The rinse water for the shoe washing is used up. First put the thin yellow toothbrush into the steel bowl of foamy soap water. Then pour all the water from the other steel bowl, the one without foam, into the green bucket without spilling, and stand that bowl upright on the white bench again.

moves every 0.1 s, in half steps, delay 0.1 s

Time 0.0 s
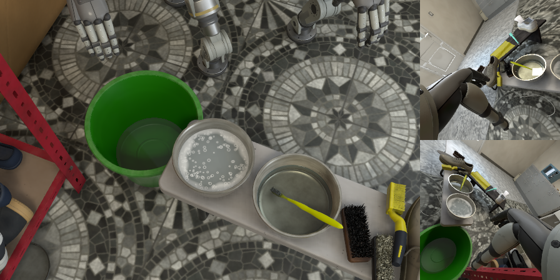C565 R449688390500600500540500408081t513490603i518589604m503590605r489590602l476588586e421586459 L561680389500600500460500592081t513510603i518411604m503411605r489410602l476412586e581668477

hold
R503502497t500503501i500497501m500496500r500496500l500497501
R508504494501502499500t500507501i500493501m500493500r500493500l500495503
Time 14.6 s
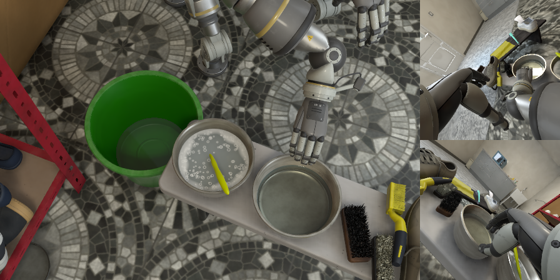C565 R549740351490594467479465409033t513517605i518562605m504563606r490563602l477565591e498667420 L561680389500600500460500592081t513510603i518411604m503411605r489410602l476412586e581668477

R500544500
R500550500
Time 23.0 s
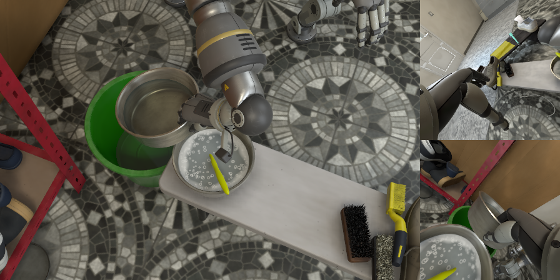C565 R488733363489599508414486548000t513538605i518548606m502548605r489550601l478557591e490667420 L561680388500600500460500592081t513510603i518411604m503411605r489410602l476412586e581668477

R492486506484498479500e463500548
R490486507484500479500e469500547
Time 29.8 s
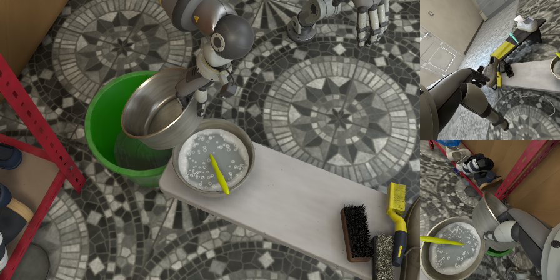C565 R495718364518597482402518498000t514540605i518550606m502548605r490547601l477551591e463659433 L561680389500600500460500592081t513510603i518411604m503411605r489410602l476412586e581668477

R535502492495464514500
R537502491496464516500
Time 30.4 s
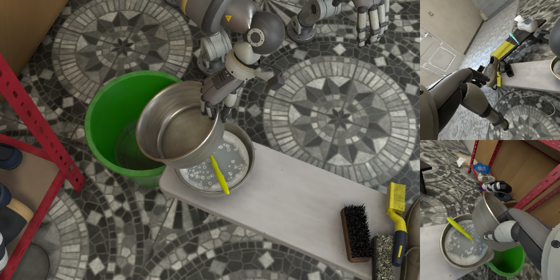C565 R508719360508598483409500459000t514540605i518550606m502548605r490547601l477551591e465660427 L561680388500600500460500592081t513510603i518411604m503411605r489410602l476412586e581668477

R549500489493466516500e516502471
R552500489493466516500t501540471
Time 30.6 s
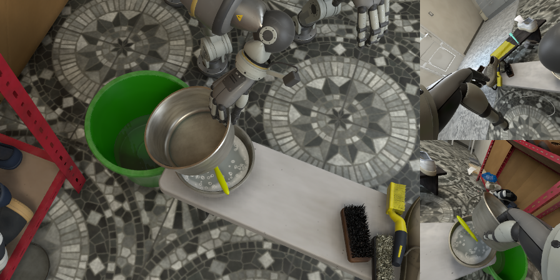C565 R513719359505598482415494447000t514540605i518550606m502547605r490547601l477551591e467660424 L561680388500600500460500592081t513510603i518411604m503411605r489410602l476412586e581668477

R551498487496464516500
R552500489496464516500
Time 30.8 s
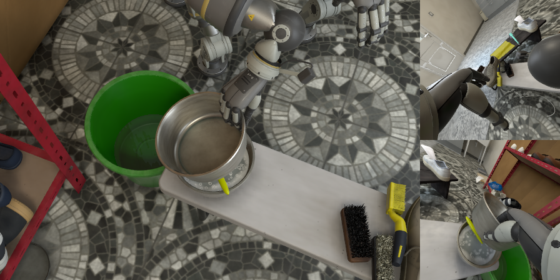C565 R518719358501598481423489437000t514540605i518550606m502548605r490547601l477551591e469661421 L561680388500600500460500592081t513510603i518411604m503411605r489410602l476412586e581668477

R552498489495464514500
R552498489495466514500
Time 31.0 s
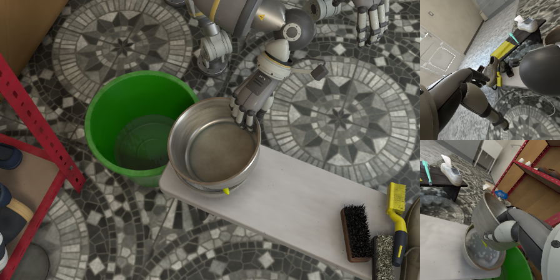C565 R524719357499598479433483427000t514540605i518550606m502548605r490548601l477551591e471661419 L561680389500600500460500592081t513510603i518411604m503411605r489410602l476412586e581668477

R551500487495466517500
R551500487495464517500e519500471
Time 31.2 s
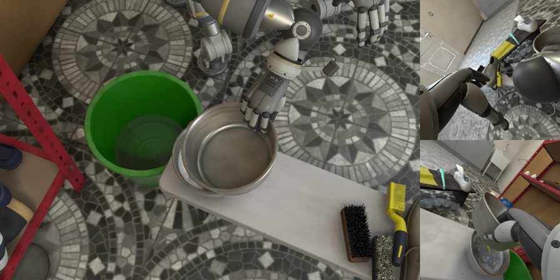C565 R529719355495597477444478420000t514540605i518550606m502548605r490548601l477551591e474662416 L561680389500600500460500592081t513510603i518411604m503411605r489410602l476412586e581668477

R552498489495464514500e518498470
R549500489495466514500
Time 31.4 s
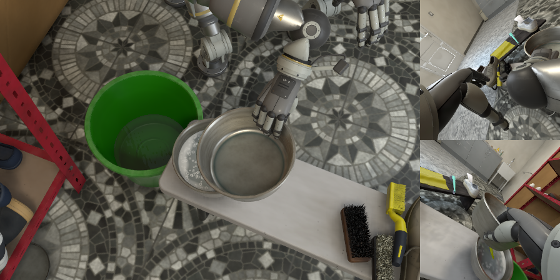C565 R533719354494597475454475415000t514540605i518550606m502548605r490548601l477551591e476661413 L561680389500600500460500592081t513510603i518411604m503411605r489410602l476412586e581668477

R548506490495468514500
R542514490496470513500
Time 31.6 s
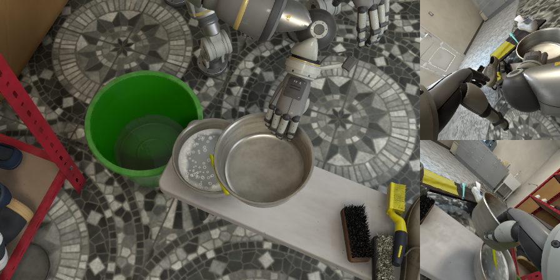C565 R540720353491595472470470409000t514540605i518550606m502548605r490548601l477551591e478662411 L561680389500600500460500592081t513510603i518411604m503411605r489410602l476412586e581668477

R537526491497474511500
R531538494496478510500
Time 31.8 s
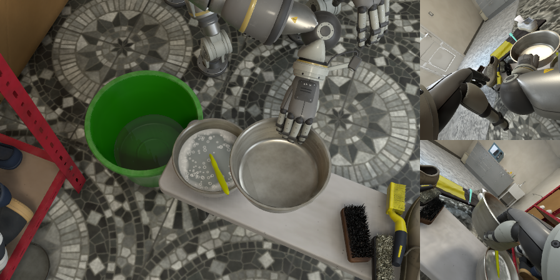C565 R543722352490595470478469408000t514540605i518550606m502548605r490548601l477551591e481662409 L561680388500600500460500592081t513510603i518411604m503411605r489410602l476412586e581668477

R524552495496482507500
R516564498499488504500e534506494
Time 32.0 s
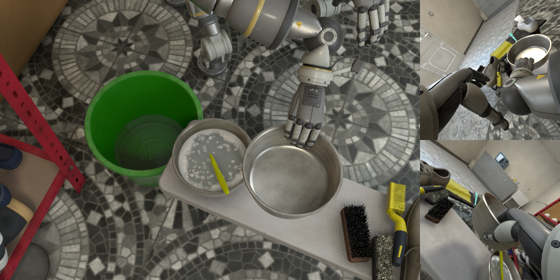C565 R547728351489594468488467407000t514540605i518550606m502548605r490548601l477551591e484663409 L561680389500600500460500592081t513510603i518411604m503411605r489410602l476412586e581668477

R510568498500492503500
R507566498500494503500
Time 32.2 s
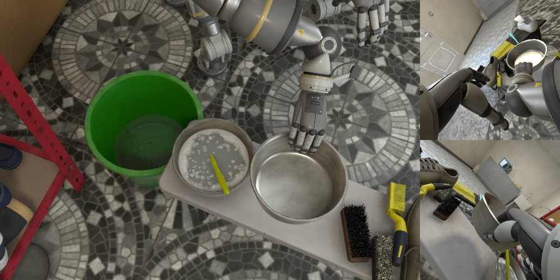C565 R548736350489594468491467406000t514540605i518549606m502548605r490548601l477551591e488663408 L561680389500600500460500592081t513510603i518411604m503411605r489410602l476412586e581668477

R506556500499496501500
R504542498499496501500
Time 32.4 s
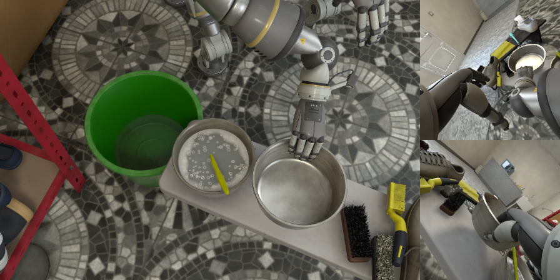C565 R548741350489594468493467406000t514540605i518549606m502548605r490548601l477551591e493664409 L561680389500600500460500592081t513510603i518411604m503411605r489410602l476412586e581668477

R503528500
R503518500499498501500
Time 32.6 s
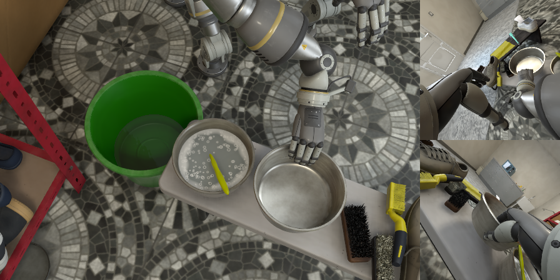C565 R549746350489594467494466406000t514540605i518550606m502548605r490548601l477551591e495664409 L561680388500600500460500592081t513510603i518411604m503411605r489410602l476412586e581668477

hold
hold
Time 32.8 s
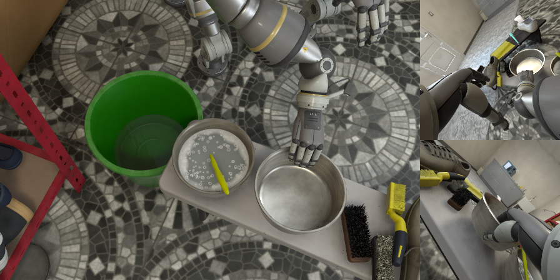C565 R549747350489594467495466406000t514540605i518549606m502548605r490548601l477551591e497664409 L561680388500600500460500592081t513510603i518411604m503411605r489410602l476412586e581668477

hold
hold
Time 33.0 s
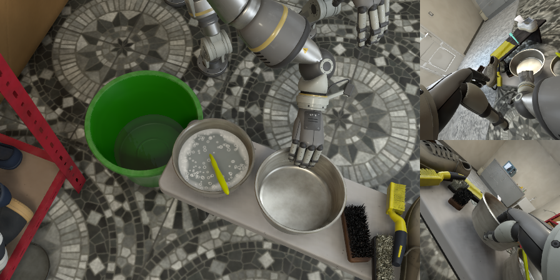C565 R549747350489594467495466406000t514540605i518549606m502548605r490548601l477551591e497664409 L561680388500600500460500592081t513510603i518411604m503411605r489410602l476412586e581668477

R499506501
R499514501501502499500
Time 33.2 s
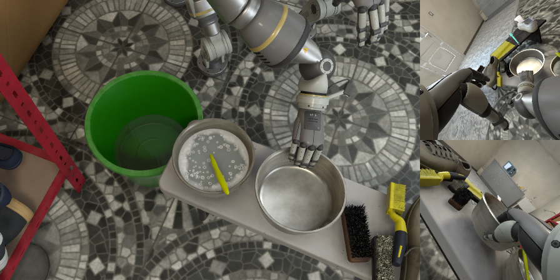C565 R549747350489594467495466406000t514540605i518549606m502548605r490548601l477551591e497664409 L561680388500600500460500592081t513510603i518411604m503411605r489410602l476412586e581668477

R501526501503502497500
R501532501503502494500
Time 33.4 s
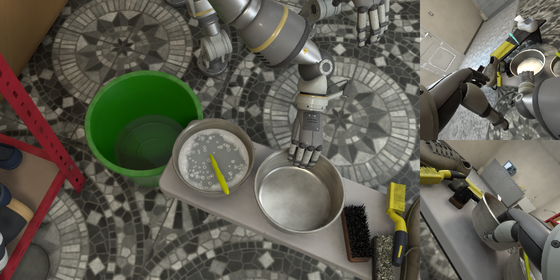C565 R549749350490594468494467406000t514540605i518550606m502548605r490548601l477551591e499665409 L561680389500600500460500592081t513510603i518411604m503411605r489410602l476412586e581668477

R500532503504500496500
R500526503503500497500
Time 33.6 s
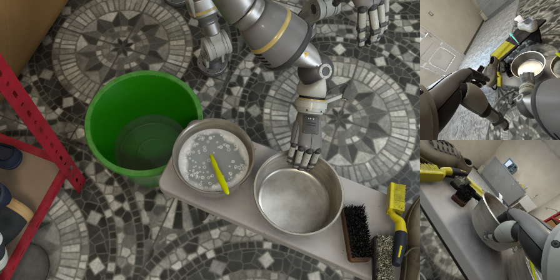C565 R549754351492595470493469405000t514540605i518550606m502548605r490548601l477551591e502665410 L561680389500600500460500592081t513510603i518411604m503411605r489410602l476412586e581668477

R500516500
R500508500
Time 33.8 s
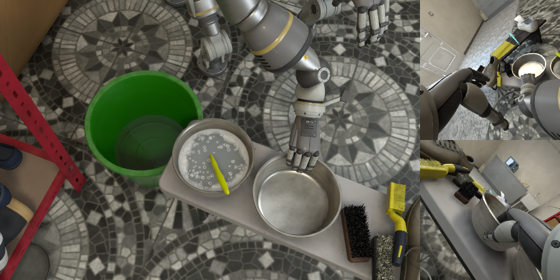C565 R549756351492595470492470405000t514540605i518550606m502548605r490548601l477551591e504665410 L561680389500600500460500592081t513510603i518411604m503411605r489410602l476412586e581668477

Rt501540472i497471483l501499500
R500500500
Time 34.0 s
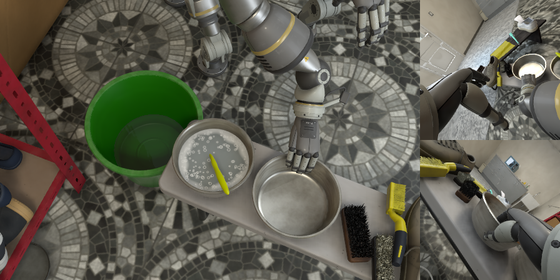C565 R549756351492595470492469405000t514540605i518549606m502548605r490548601l477551591e504665410 L561680389500600500460500592081t513510603i518411604m503411605r489410602l476412586e581668477

hold
hold
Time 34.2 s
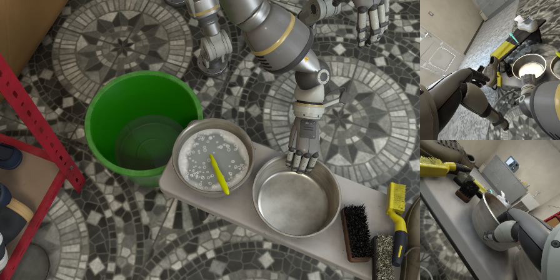C565 R549756351492595470492469405000t514540605i518549606m502548605r490548601l478551592e505665410 L561680388500600500460500592081t513510603i518411604m503411605r489410602l476412586e581668477

L506498500
L513494501
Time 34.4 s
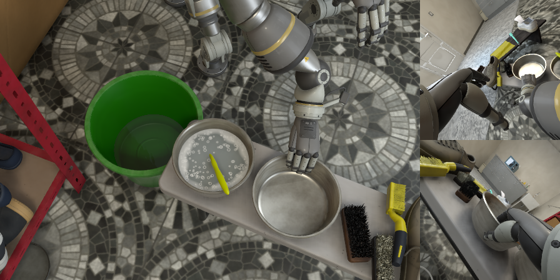C565 R549756351492595470492469405000t514539605i518549606m502548605r490548601l478551592e505665410 L561680389500600500460500592081t513510603i518411604m503411605r489410602l476412586e581668477

L524488504
L537484505
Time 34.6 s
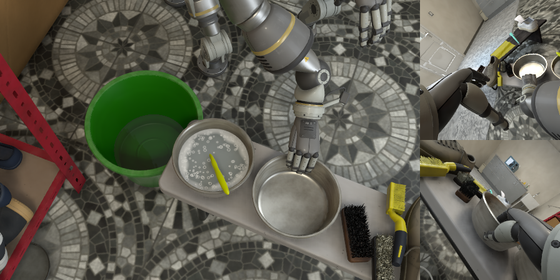C565 R549756351492595470492469405000t514539605i518549606m502548605r490548601l478551592e505665410 L563679389500600500460500592081t513510603i518411604m503411605r489410602l476412586e582668477

L550480506
L560474507
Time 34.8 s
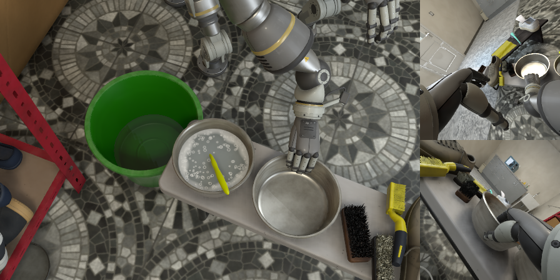C565 R549756351492595470492469405000t514539605i518549606m502548605r490548601l478551592e505665410 L569677389500600500460500592081t513510603i518411604m503411605r489410602l476412586e584668478

L570468508e540502496
L575466508e551502493
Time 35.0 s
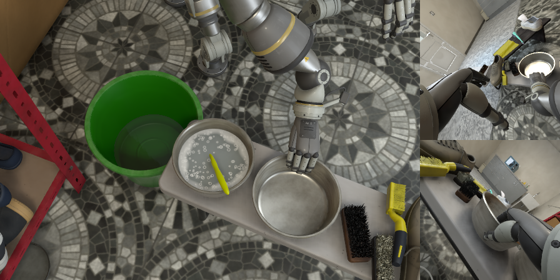C565 R549756351492595470492469405000t514539605i518549606m502548605r490548601l478551592e504665410 L574674390500600500460500592081t513510603i518411604m503411605r489410602l476412586e588669478

L574468507e569498488
Rt500540472m502489495r500498499l499499500 L565472507e583494485
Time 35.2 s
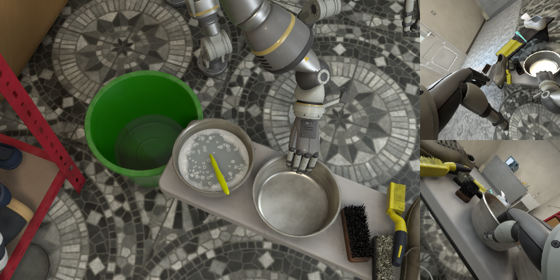C565 R549756351492595470492469405000t514539605i518549606m502548605r490548601l478551592e505665410 L584670391500600500460500592081t513510603i518411604m503411605r489410602l476412586e595668476

L554476507e566494488
L543480505e538496495
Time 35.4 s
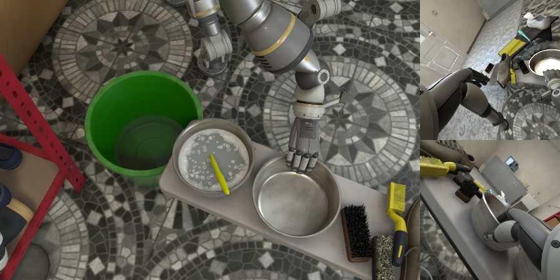C565 R549756351492595470492469405000t514539605i518549606m502548605r490548601l477551592e504665410 L590667392500600500460500592081t513510603i518411604m503411605r489410602l476412586e603668475

L528486502
L517492502
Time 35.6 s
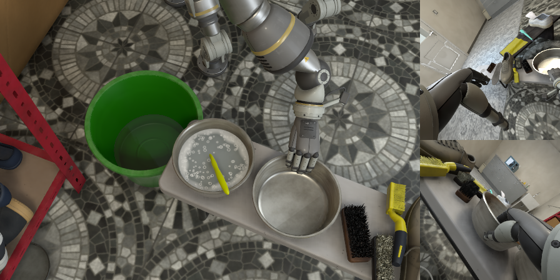C565 R549756351492595470492469405000t514539605i518549606m503548605r490548601l477551592e504665410 L593666392500600500460500592081t513510603i518411604m503411605r489410602l476412586e605667475

L507498501
L503500500
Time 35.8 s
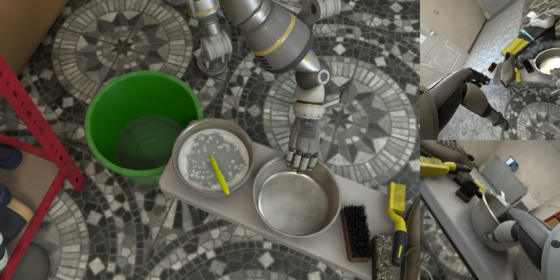C565 R549756351492595470492469405000t514539605i518549606m503548605r490548601l477551592e505665410 L595665392500600500460500592081t513510603i518411604m503411605r489410602l476412586e606667475

hold
L500500500
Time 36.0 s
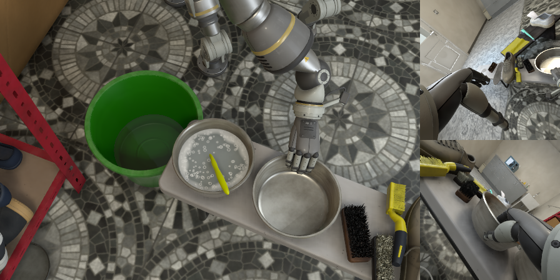C565 R549756351492595470492469405000t514539605i518549606m503548605r490548601l477551592e505665410 L595665392500600500460500592081t513510603i518411604m503411605r489410602l476412586e606667475

R500500500t499532481i498477489m501492496r500499500
Rt499512495i499492497m501497498
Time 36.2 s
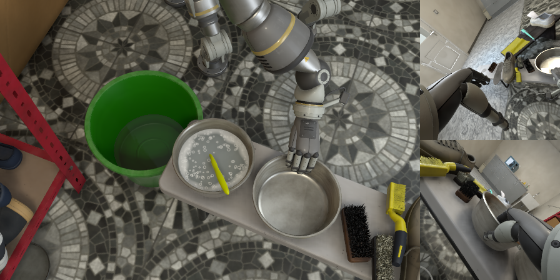C565 R549756351492595470492469405000t514539605i518549606m503548605r490548601l477551592e505665410 L595665392500600500460500592081t513510603i518411604m503411605r489410602l476412586e606667475

R500498500t500499500i500501500m500501500r500501500l500501500
R500496500
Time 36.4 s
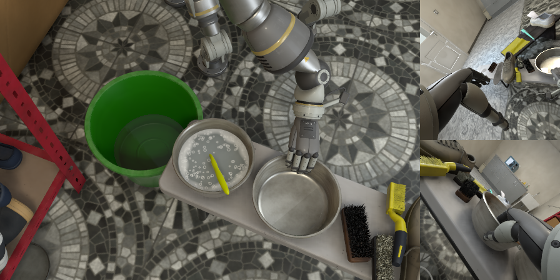C565 R549756351492595470492469405000t514538605i518550606m503548605r490548602l477551592e504665410 L595665392500600500460500592081t513510603i518411604m503411605r489410602l476412586e606667475

Ri500501500l500502500
R500498500t500500499m500501500r500502500l500502500
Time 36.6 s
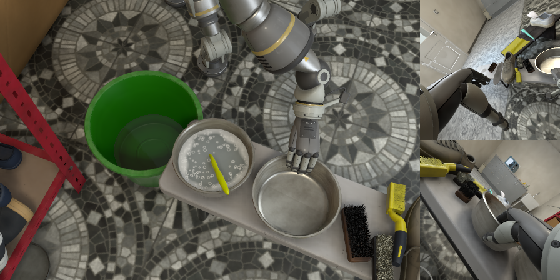C565 R549756351492595470492469405001t514537605i518551606m503549606r490549601l477552592e504665410 L595665392500600500460500592081t513510603i518411604m503411605r489410602l476412586e606667475

R500496500t500498499i500502500m500503500r500504500l500503500
R500492500t499492498i500506499m500507499r500507500l500506500
